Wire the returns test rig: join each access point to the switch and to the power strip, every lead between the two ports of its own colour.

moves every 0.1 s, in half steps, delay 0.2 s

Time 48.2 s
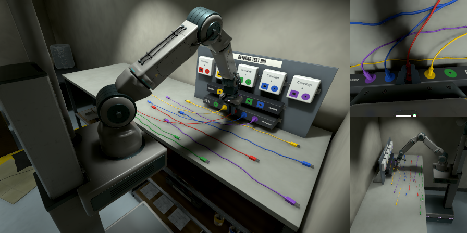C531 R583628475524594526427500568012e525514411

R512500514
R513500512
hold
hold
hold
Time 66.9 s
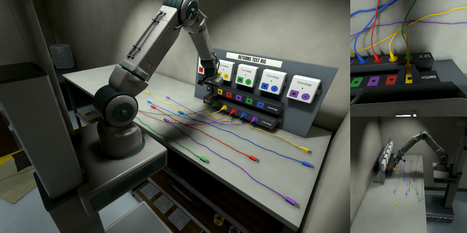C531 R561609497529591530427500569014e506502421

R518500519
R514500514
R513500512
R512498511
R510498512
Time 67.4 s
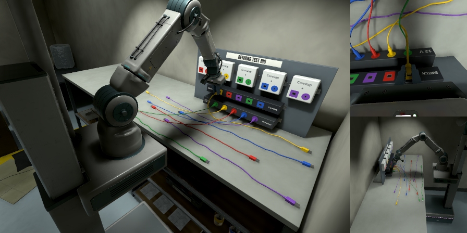C531 R565609501529591530427500569014e509505423

R508500509
hold
hold
R508500509
R512500514
R518500519
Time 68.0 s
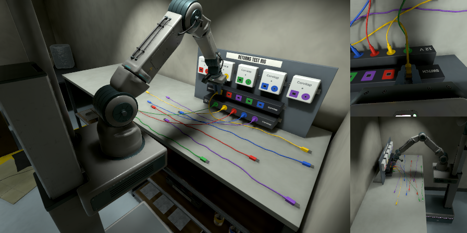C531 R567609503529591530427500569014e510507424

R521502522
hold
hold
R509500511
R504500505
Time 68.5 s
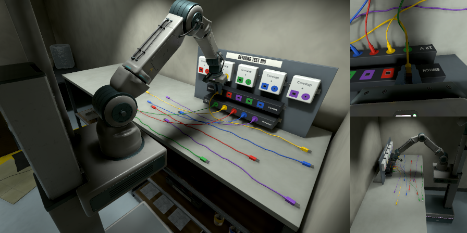C531 R568609504528592529427500568014e511509425

R500500500
R496500498
hold
hold
R497500497500500500512
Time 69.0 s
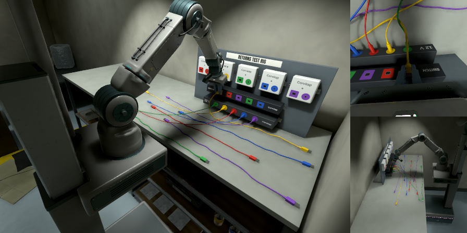C531 R568609504529591530427500568014e510508425

hold
hold
R500500500
R500498500
R492482494500496500500
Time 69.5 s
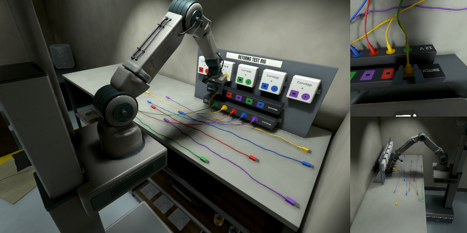C531 R567609503529591531427500568026e510507424

R480464488500490500500
R459464485500474500500
R442478484500456500500
R433496486498444501500e528488434
R433504486501440502500e538500436
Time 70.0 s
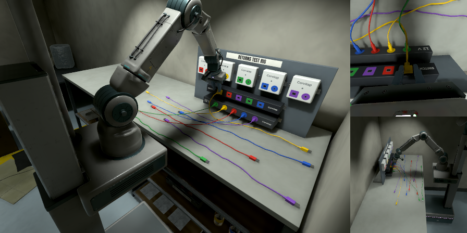C531 R563604502527591533422500562026e509503420

R434514487501440502500e540510445
R433520489501440502500e541516452
R433526489498440501500e545524460
R434532487500442500500e547532466
R436538489500442500500e548538473
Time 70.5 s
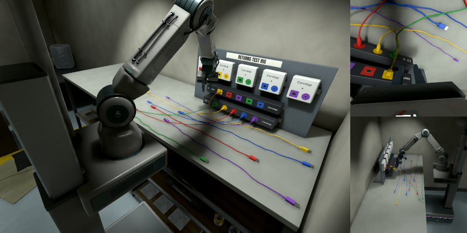C531 R547605498508591541402500517026e517503406

R433540489501440502500e547544478
R433542489500440503500e545548485
R433544489500442503500e542552491
R433544489500442500500e540554498
R436544489500442500500
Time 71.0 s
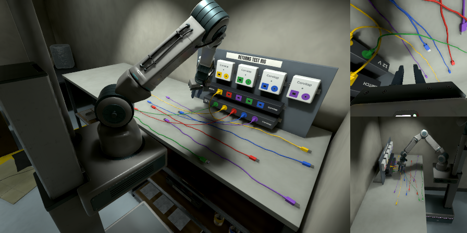C531 R530614495486591540406500467026e528512399

R438548489500444500500
R445552491500452500500
R464548494500468500500
R483540496
R496524498498496501500
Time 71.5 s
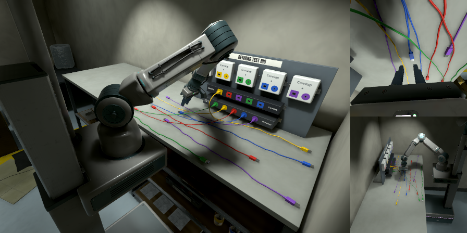C531 R515626492469591529432500427026e536525401

hold
hold
hold
R500516500502500499500
R500534500
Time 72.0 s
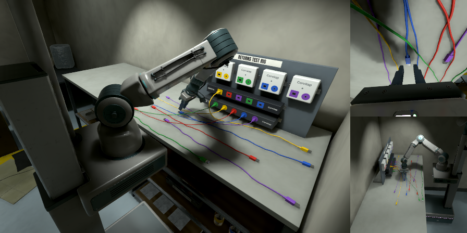C531 R513632492467591526437499422026e538529403

R500540500
R501532502
R501522502
R500518500500498500500
hold
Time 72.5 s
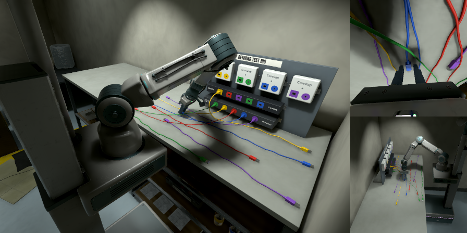C531 R513639492467591527437500422026e539533405

hold
R500506500500500500474
hold
hold
hold
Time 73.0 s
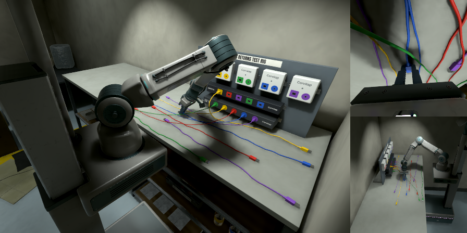C531 R513640492467591527438501422014e539534406

R502502499
R506484498500504500500
R515462493500508500500
R543436479500524500500
R572426465500538500500
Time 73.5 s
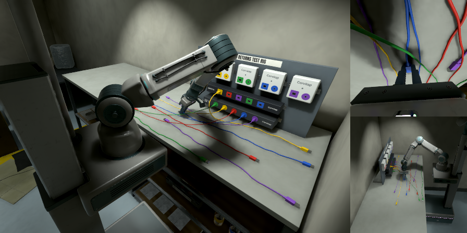C531 R514638492467591527436500423014e539534405

R593424455500548500500
R599430450500552500500
R601438449500554500500
R601446449500554500500
R602456450500554500500
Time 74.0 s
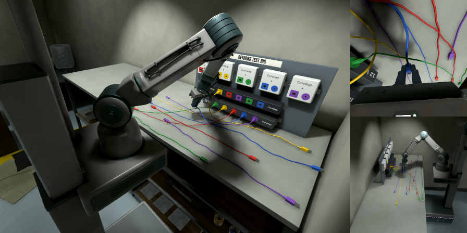C531 R533621482479591537413500450014e535519390

R602464450500554500500
R602472450500556500500e481476471
R604480449500556500500e485480482
R604484449500554500500e485482492
R602484450500554500500e486484502
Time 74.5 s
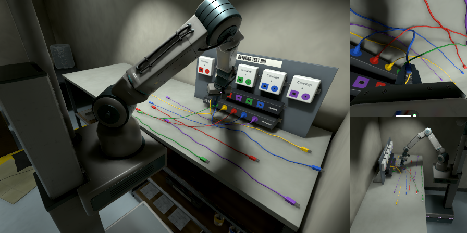C531 R558611470498590543400500495014e529509379

R602484450497554500500e488488508
R604484449499554498500
R602486450499554498500
R601488452500554500500
R599496466500548500500
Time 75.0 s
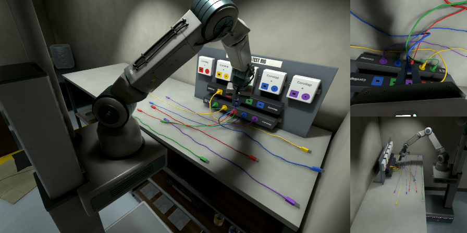C531 R584607458517591539409500541014e526506379

R591508481499540498500
R565520500499524498500
R537522513
R513514512500502500500
hold
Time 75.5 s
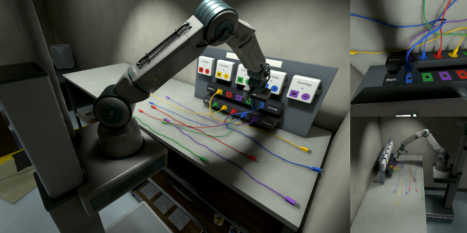C531 R605608453529591531427500568014e529510386

R498500501
hold
hold
R505498506
R512498514
R515498518499498498500
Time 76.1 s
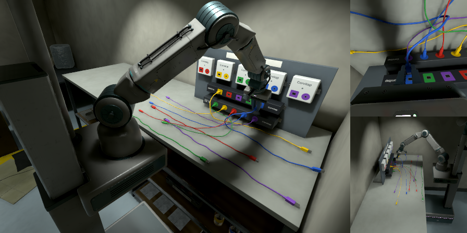C531 R606610454529591531427500569014e530512388

R516500516
R514496514
R516498516
R514500517
R513500512
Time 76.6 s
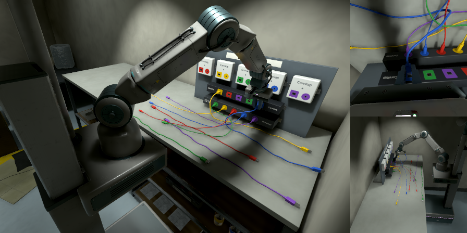C531 R610609457529591531427500568014e532515391

R512498511
R512500514
R513500515502500499500
R514500517
R518500519
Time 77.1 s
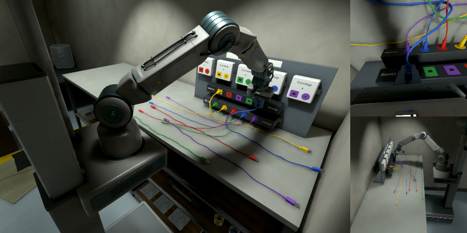C531 R612609461529591530427500568014e534518393

R521500522
hold
R515500518
hold
hold
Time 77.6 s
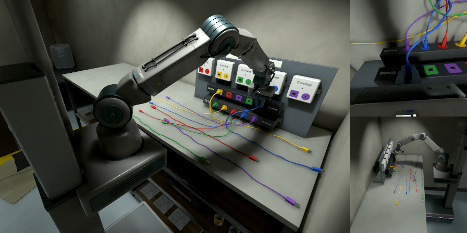C531 R613609462527592530427500568014e535520395

R510502512
R505502506
R501500502
R497500500
R499500498
hold
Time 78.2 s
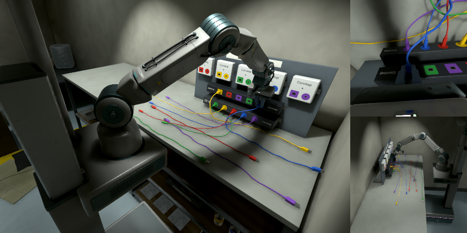C531 R613609462528591530427500568014e534519395

hold
R497500500
hold
hold
R497500500500498500512
hold
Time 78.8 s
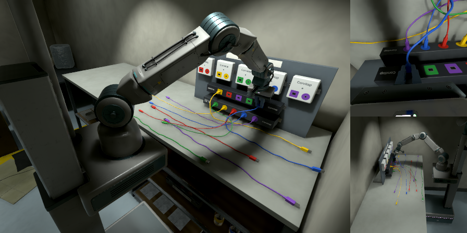C531 R613609462529590531427500568014e534518394

hold
hold
R498490494500502500500
R491474486500504500500
R483468467500516500500
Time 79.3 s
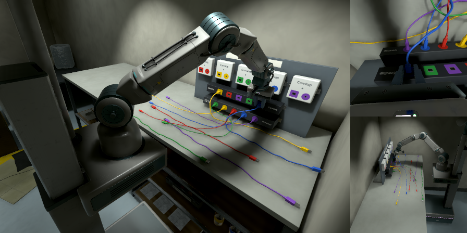C531 R613609462529590531426501568026e534518394

R472480442500536500500
R467496423500550500500
R467508418500556500500
R470516418500556500500
R471524420498556501500
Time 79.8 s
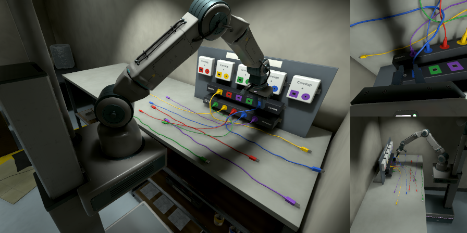C531 R608605449536590523446500584026e526508393

R471528420498556501500
R471530420500556500500
R470534418500556500500
R468536419500556500500
R470538421500556500500
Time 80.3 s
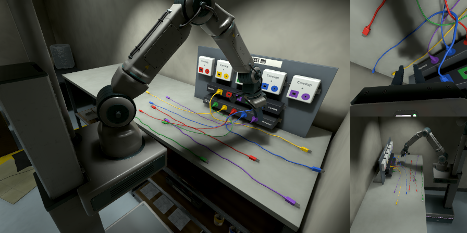C531 R601611429543590504492500600026e515500402

R471538420500558500500e494512542
R471538420498558501500e498516538
R470536418498556501500e503520534
R471540422500554500500e507526533
R473544428499550498500e515530530
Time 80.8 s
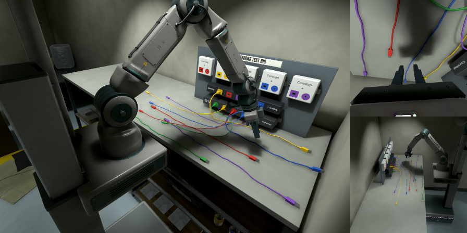C531 R594621409539591483540500592026e512502412

R480544446500538500500e519532523
R488540471498522501500e520528517
R495530488
hold
hold
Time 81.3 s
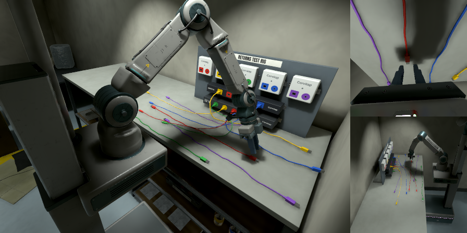C531 R589631395531591472567500574026e516509419

hold
hold
R503518503500502500500
R504534502502504499500
R503542503500504500500
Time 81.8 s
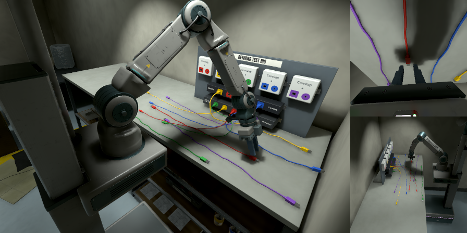C531 R589632395531591471567500574026e517510419

R503532500
R501522502
R500516500
R500510500
hold
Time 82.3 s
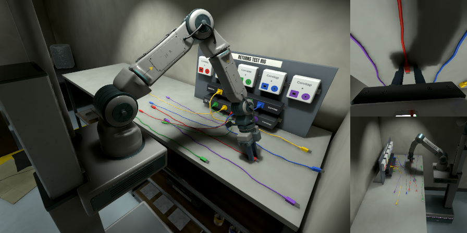C531 R589640396531591471569500573025e520516422

hold
R500508500500500500474
hold
hold
hold
R500496503501498502500
